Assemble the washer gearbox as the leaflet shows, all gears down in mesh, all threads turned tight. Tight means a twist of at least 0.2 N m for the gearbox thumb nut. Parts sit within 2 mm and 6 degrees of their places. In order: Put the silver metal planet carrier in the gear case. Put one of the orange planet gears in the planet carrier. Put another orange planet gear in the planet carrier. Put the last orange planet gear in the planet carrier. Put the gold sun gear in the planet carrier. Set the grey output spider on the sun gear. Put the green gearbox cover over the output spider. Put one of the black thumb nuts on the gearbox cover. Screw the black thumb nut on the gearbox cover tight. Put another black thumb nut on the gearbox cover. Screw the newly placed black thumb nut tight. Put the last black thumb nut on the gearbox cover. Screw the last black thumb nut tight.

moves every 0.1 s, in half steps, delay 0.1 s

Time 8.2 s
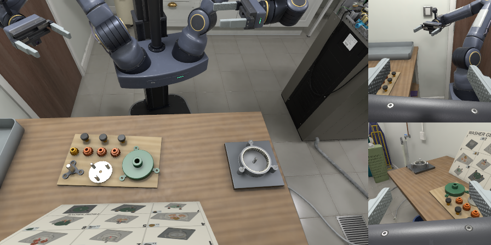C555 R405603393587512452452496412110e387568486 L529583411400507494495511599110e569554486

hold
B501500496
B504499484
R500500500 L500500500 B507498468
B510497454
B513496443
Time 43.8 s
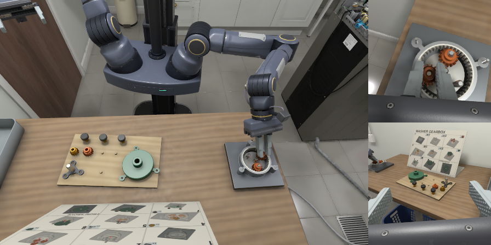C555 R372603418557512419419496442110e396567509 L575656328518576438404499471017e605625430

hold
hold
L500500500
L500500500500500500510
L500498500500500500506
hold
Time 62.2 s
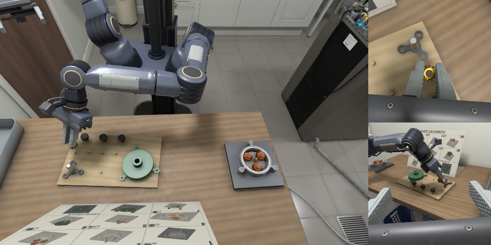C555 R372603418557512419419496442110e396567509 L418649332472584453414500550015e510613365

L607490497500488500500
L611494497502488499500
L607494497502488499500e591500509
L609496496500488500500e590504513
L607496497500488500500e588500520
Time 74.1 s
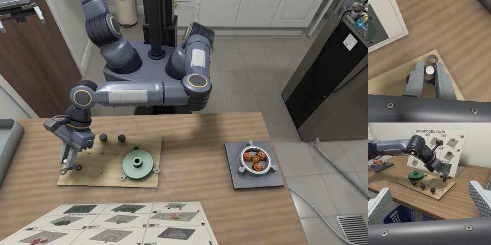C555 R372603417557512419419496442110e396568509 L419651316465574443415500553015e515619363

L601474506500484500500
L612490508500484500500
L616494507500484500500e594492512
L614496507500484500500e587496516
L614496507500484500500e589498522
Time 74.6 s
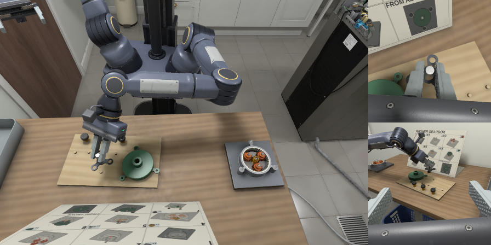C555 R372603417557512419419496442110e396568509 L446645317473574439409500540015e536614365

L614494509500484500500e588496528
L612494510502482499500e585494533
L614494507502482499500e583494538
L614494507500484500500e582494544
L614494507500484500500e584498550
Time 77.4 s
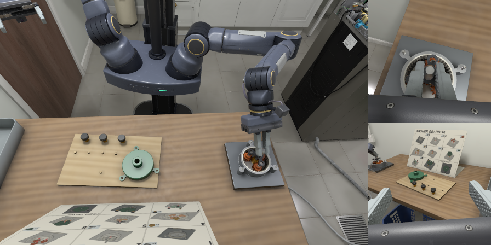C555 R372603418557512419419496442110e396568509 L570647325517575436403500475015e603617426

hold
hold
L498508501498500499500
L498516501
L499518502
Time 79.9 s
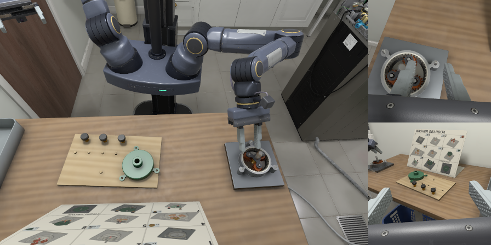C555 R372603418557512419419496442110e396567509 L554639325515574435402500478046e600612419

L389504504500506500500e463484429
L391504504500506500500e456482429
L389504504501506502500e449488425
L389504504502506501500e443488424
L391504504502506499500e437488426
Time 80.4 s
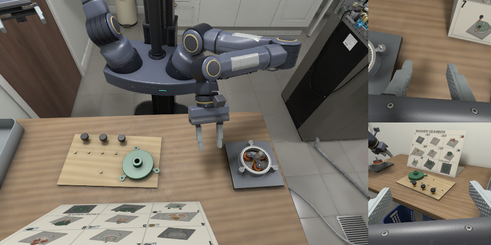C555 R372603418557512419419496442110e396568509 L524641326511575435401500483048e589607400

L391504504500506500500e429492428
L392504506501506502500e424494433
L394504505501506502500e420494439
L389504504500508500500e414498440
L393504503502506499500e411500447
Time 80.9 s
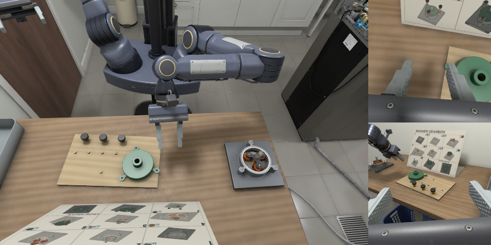C555 R372603417557512419419496442110e396568509 L494642327507575435401500489048e569605380

L395508503502506501500e411506453
L410526497501508502500e424518462
L431544491500508500500
L462548489500506500500
L489536490501504502500
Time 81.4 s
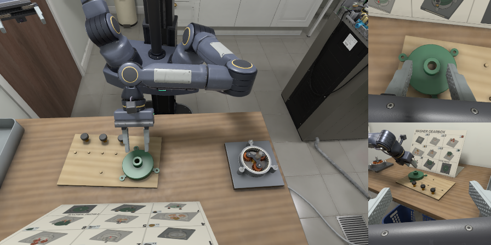C555 R372603417557512419419496442110e396567509 L470650326504576435400501495048e547608368

L498520494
L502506499
hold
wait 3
L502498501
L505498503
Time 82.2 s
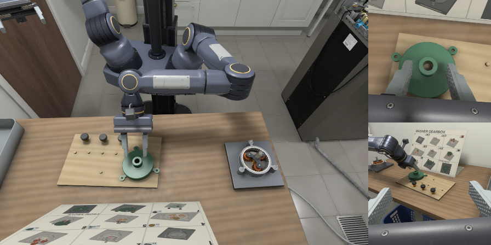C555 R372603417557512419419496442110e396567509 L469654325502576436400500497048e546611367

hold
hold
hold
L502512493
L502528485498500501500
L502534483
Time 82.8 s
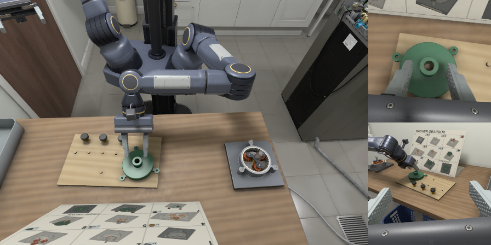C555 R372603418557512419419496442110e396567509 L470655324502576435400500497048e546611367

L502530485500500500460
L502516491500500500460
L501506498500500500460
L502500501500500500460
L502500501500500500469
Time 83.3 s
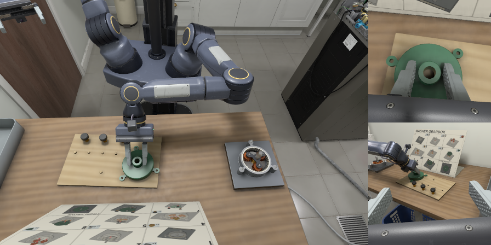C555 R372603417557512419419496442110e396567509 L470661320502576435400500496031e546615367

hold
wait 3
L501476502e498496501
L502450501
L511422503
L526408504498502501500
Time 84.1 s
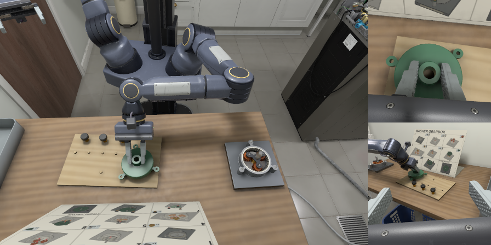C555 R372603417557512419419496442110e396568509 L470656320502576435400500496031e546613367

L557426505498504501500e555466529
L590454505500504500500e583484540
L609474504500504500500e601496552
L609482504500506500500e598502559
L609486506500506500500e595500568
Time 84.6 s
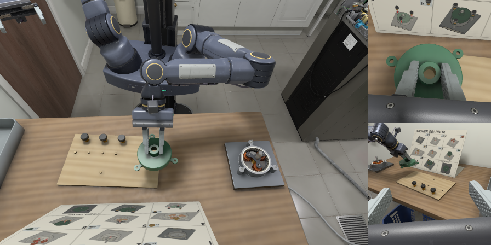C555 R372603417557512419419496442110e396568509 L488640321500576435400500500031e563605377

L609486506500504500500e587504572
L611484506500504500500e580508576
L609486506500506500500e575514579
L609486506e567518580
L609486506499504498500e558522578
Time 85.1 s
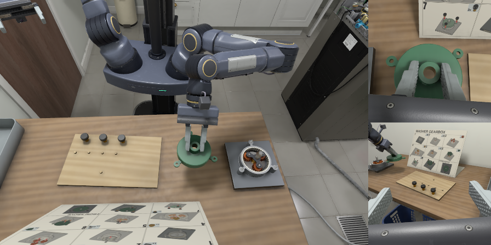C555 R372603417557512419419496442110e396567509 L518637322496576435400500505031e587607397

L609486506499506498500e549522576
L607486505500506500500e542524572
L609490504500504500500e534526567
L607494505500504500500e529530563
L599506505500504500500
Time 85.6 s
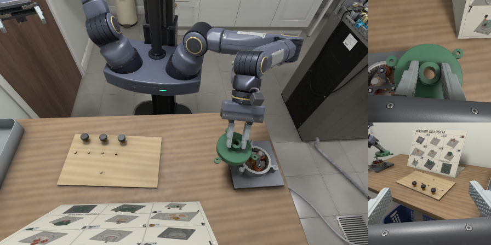C555 R372603418557512419419496442110e396567509 L547633323493576436401500510031e600614417

L586514504500504500500
L561516504
L542514503
L521508501
hold
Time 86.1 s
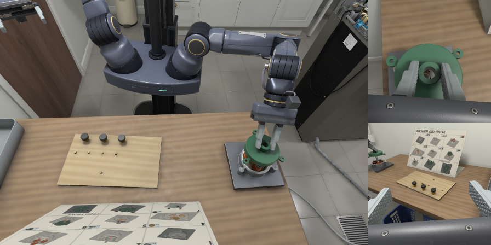C555 R372603418557512419419496442110e396568509 L568637324491576436401500513031e604621428

hold
hold
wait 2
L496498501
hold
hold
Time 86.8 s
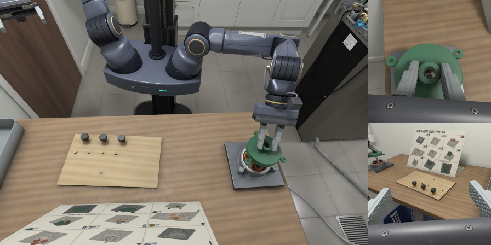C555 R372603418557512419419496442110e396568509 L569637324492576436401500513031e604621428

hold
L498512501500502500500
L498524501
L501530502e503526505
L501530502
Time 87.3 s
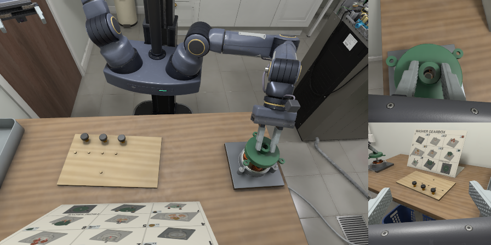C555 R372603418557512419419496442110e396568509 L568640324491576436401500514031e605622428

L500528500
L498524501
L499522502499500498500
L499520502
L500520500
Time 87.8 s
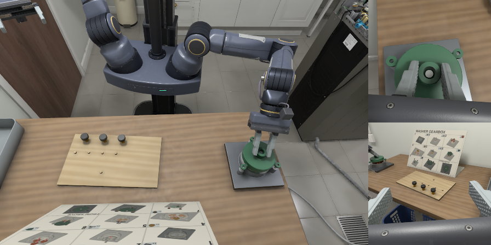C555 R372603418557512419419496442110e396567509 L568648324491576436401500514031e605627429

L500518500
L499508502
L499500502
hold
hold
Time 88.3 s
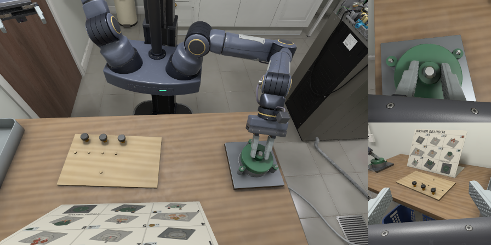C555 R372603418557512419419496442110e396567509 L568652324491576436401500514031e605629430

L500498500500500500513
hold
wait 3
L499500502
hold
hold
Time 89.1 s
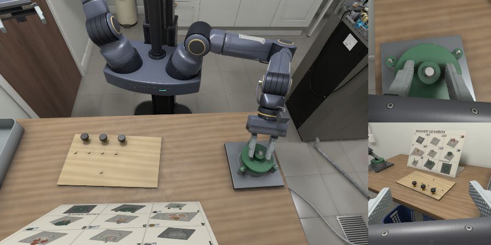C555 R372603418557512419419496442110e396567509 L568652324491576436401500514044e605629430

hold
L500476500
L496452501502498499496e496472486
L470442506508494500500e493456473
L439448512517490502500
L413472517523484502500
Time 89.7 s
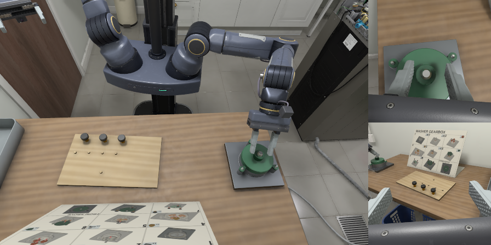C555 R372603418557512419419496442110e396567509 L566644325493578438401500512044e604623427

L400496522530480502500
L395504524532480502500e453448415
L390506523532480502500e445458411
L390506523530478502500e437462411
L392504522526476504500e432468417
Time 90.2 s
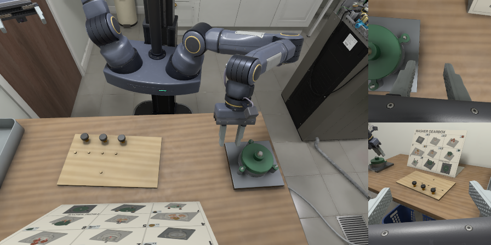C555 R372603418557512419419496442110e396568509 L539641330500591460400497494040e593607406

L390504523524474504500e427476420
L390504523522472505500e422482424
L390504523520472505500e419474437
L390504523518470506500e416466448
L392500520514468505500e417476452
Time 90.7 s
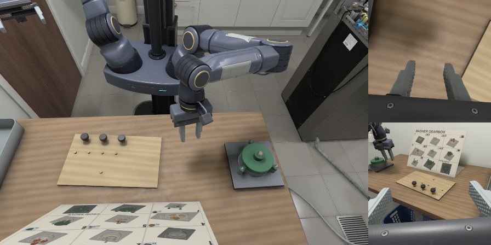C555 R372603417557512419419496442110e396568509 L509643336504598482405498469040e573600386

L391500519510464506500e414492450
L393502518508464506500e416500456
L395504519505464505500e416500462
L397502519503464505500e415500469
L401502518503462505500e417500475
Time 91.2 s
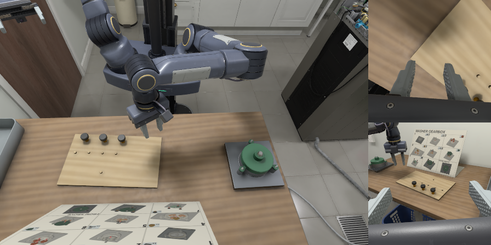C555 R372603417557512419419496442110e396568509 L480644341504600493420499440040e549597373

L409506516503464505500e420504480
L417514514503464505500e427508484
L433530512503462505500e445516488
L459542509503464505500
L481544505503472505500
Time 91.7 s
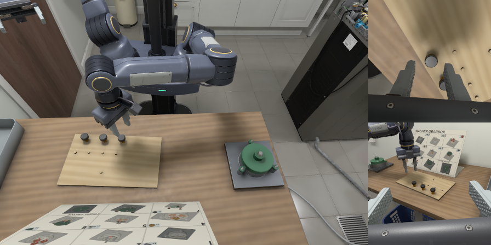C555 R372604417557512419419496442110e396568509 L455648345502600498446499416040e529598368

L495538503503480503500
L501522502501488502500
hold
hold
hold
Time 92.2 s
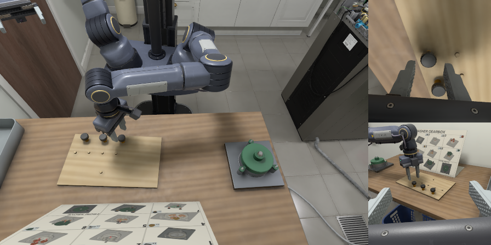C555 R372603417557512419419496442110e396568509 L452656346500600500461500408040e528602367

hold
L505498503
hold
L505498503
hold
hold
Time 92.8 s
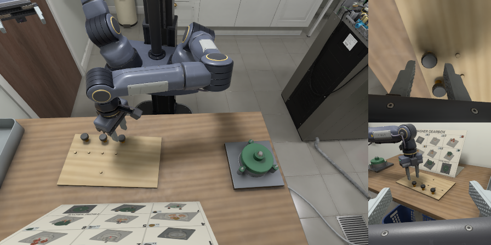C555 R372603417557512419419496442110e396568509 L453656346500600500461500408040e528602367

hold
L501516502
L499534502
L501538502
L502532501500500500460
L503520503
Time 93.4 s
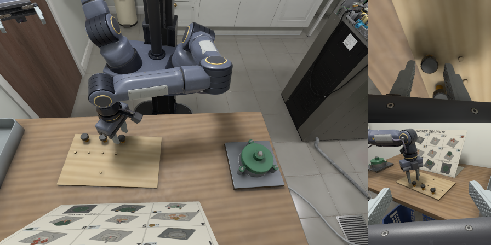C555 R372603417557512419419496442110e396568509 L452662346500600500461500408040e528604366

L503510503
hold
hold
L501498502
hold
hold
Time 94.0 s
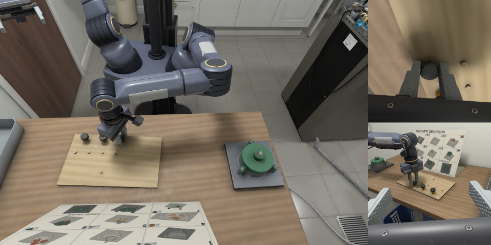C555 R372603417557512419419496442110e396568509 L453665346500600500461500408025e528605366

hold
L502476501e500498500
L504450501
L518430497500498500500
L536422495500494500500
L567440488500490500500
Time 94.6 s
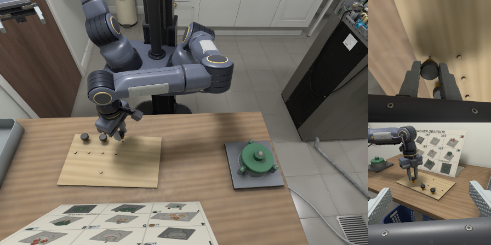C555 R372604417557512419419496442110e396567509 L454656346500600500461500408025e529602367

L595468483500488500500e575484519
L607486482500486500500e587494523
L607490482500486500500e582494528
L607490482502486499500e577492531
L608490480502486499500e576494536
